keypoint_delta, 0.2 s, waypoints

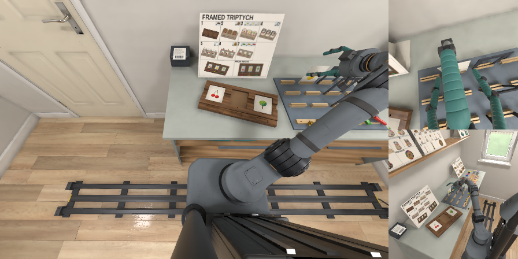R 661 449 601, 0 66 75, 87 -38 33, 113. Base. Camera 565, 0 88 47, 100 0 0

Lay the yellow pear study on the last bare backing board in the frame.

R500513515500499499500499499 B500500500
